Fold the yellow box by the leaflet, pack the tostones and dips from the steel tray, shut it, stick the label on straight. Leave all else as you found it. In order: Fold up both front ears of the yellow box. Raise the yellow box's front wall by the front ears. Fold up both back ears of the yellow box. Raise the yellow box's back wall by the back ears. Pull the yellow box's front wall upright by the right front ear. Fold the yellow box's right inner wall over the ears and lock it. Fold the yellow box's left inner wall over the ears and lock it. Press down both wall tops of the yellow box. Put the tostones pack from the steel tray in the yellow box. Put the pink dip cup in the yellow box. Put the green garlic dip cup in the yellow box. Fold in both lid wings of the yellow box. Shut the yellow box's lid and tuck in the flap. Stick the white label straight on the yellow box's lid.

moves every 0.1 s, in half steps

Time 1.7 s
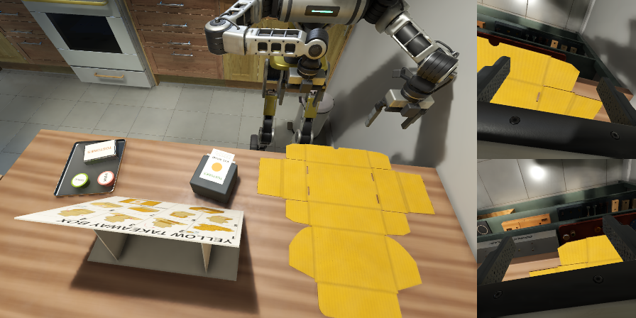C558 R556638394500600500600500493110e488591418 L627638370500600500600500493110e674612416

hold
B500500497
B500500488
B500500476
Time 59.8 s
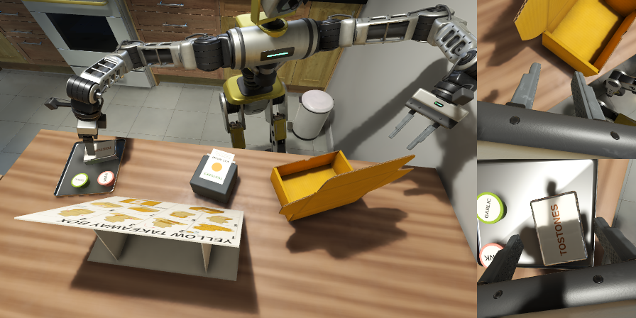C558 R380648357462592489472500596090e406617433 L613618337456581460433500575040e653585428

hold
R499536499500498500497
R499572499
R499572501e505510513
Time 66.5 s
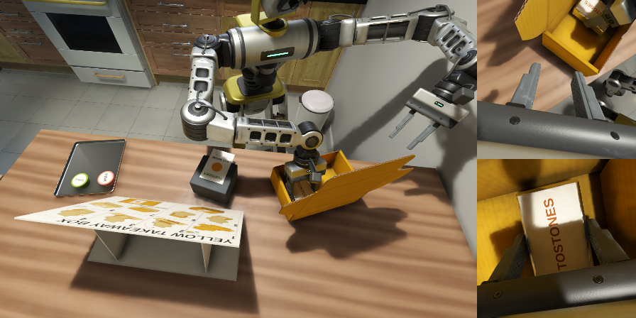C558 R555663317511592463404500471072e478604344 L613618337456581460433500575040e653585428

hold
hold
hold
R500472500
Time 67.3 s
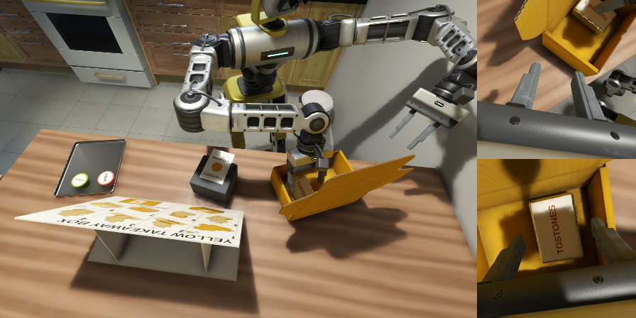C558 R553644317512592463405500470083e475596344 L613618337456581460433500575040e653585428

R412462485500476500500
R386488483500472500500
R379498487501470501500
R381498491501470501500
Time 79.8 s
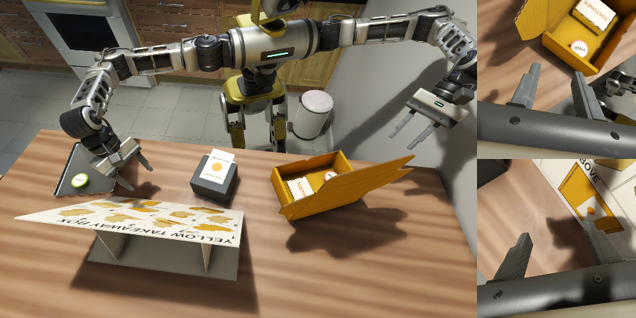C558 R428644321528594482445501417065e405605400 L613618337456581460433500575040e653585428

R373510514500522503500
R373510514501522501500e496508518 Le500498500
R372508513501524501500
R373508511500524503500
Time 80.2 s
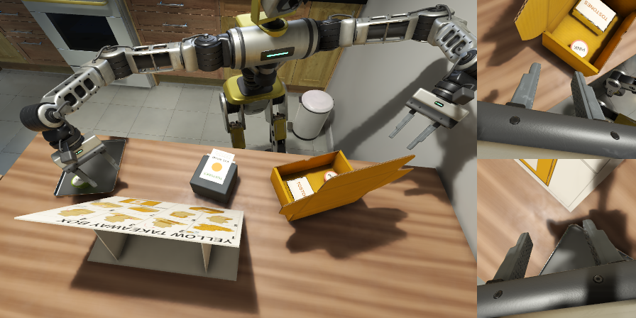C558 R401646324524595478431501427065e404606405 L613618337456581460433500575040e653585428

R373510514502524504500
R372510513502524504500
R381508511500522503500
R427506507
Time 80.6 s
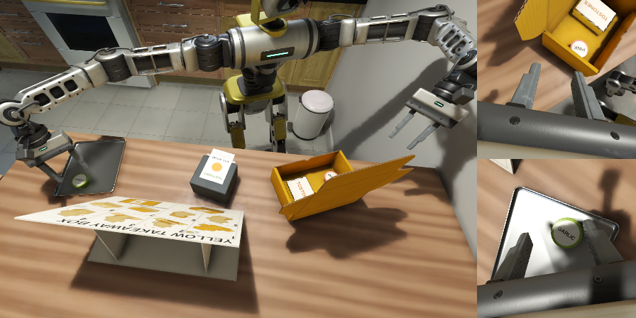C558 R375648327520595475420501440065e405605400 L613618337456581460433500575040e653585428

R475502501500504503500
hold
hold
R501500499500500500500
hold
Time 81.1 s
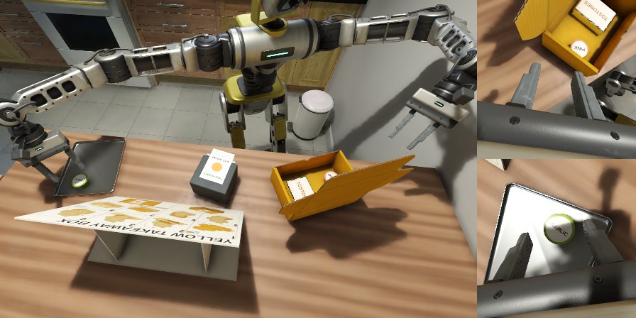C558 R374648327518595475420500440065e406604399 L613618337456581460433500575040e653585428

R500520500500500500497
R500556500500500500497
R497572503
R499562501
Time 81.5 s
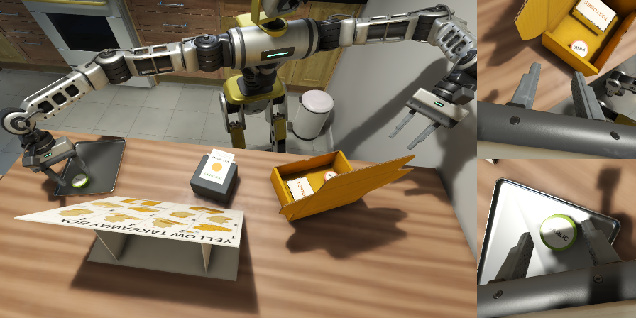C558 R374657327519595476420500440062e406605399 L613618337456581460433500575040e653585428

R500538500
R500516500
hold
hold
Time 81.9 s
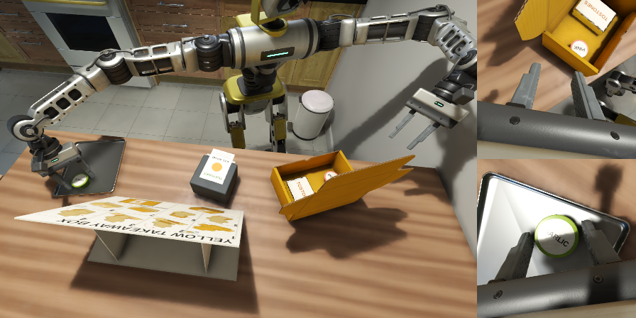C558 R374662327519595475420500440062e406605399 L613618337456581460433500575040e653585428

R500500500500500500497
hold
R500500500500500500497
hold
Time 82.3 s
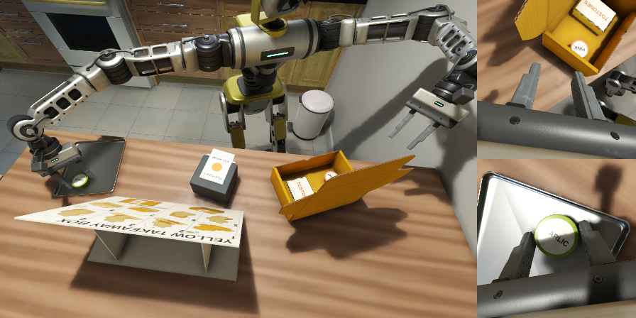C558 R374663327519595475420500440056e406605399 L613618337456581460433500575040e653585428

R500500500500500500497
hold
R500500500500500500497
hold
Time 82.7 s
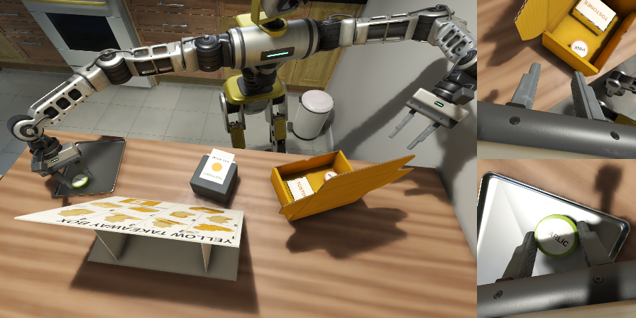C558 R374663327519595475420500440050e406605399 L613618337456581460433500575040e653585428

R500500500500500500497
hold
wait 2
R501468499
R503440500
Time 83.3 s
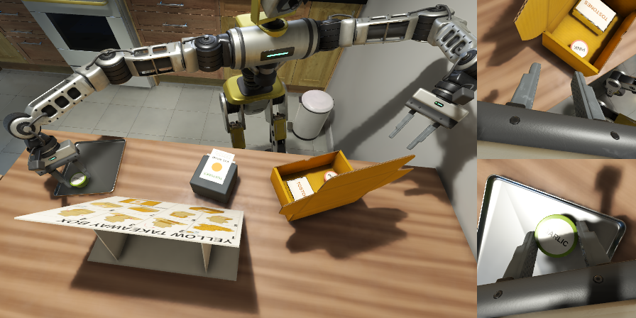C558 R374658327519595475420500440049e406605399 L613618337456581460433500575040e653585428

R511430500
R527438498500496500500
R563456492500488500500e493504521
R600472488500482500500e494508527
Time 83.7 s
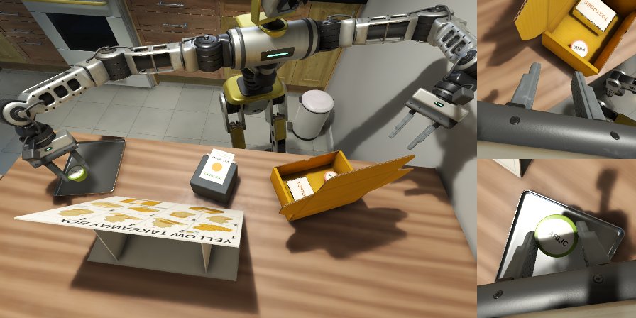C558 R384647326520595476424500436049e405605402 L613618337456581460433500575040e653585428

R621480486500478500500e496508521 Le501502501
R626480487500476500500
R628482487500476497500
R628484487500478497500
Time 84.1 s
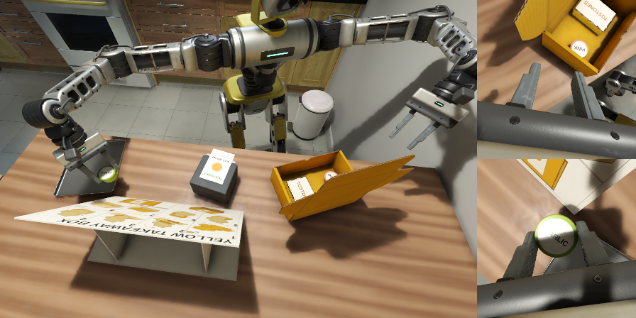C558 R410643323523595480435499424049e404605405 L613618337456581460433500575040e654586428

R628484484501476499500
R627484486501476499500
R627484486501476499500
R627486486499478499500
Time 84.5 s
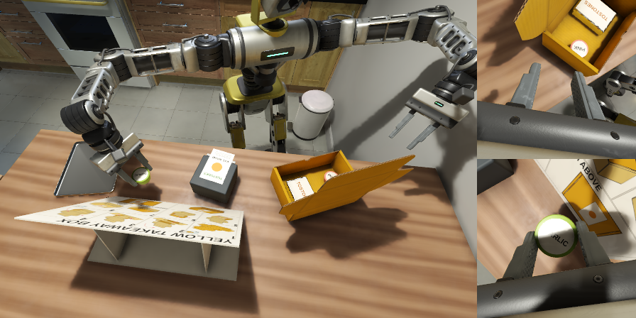C558 R438639320526595485450500414049e406604398 L613618337456581460433500575040e654586428

R627488486499478499500
R626492487501478499500
R626496487501476499500
R627498486500476500500e537486430 Le500500500
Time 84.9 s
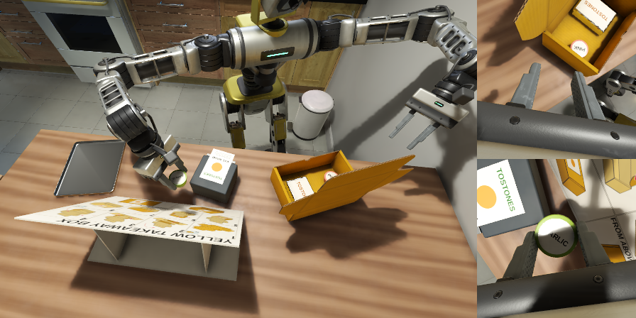C558 R465638318529595490465500406049e411603385 L613618337456581460433500575040e654586428

R626500487500478500500e544480428
R626498487499478499500e552484425
R626500487499476499500
R627500489500476500500
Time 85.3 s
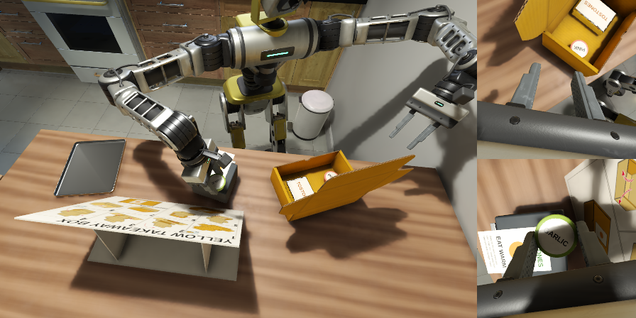C558 R492638315530595495482500402049e422600368 L613618337456581460433500575040e654585428

R627498492500478500500
R626500496499478499500
R624502500499478499500e584490444
R623502504500478500500e594488448
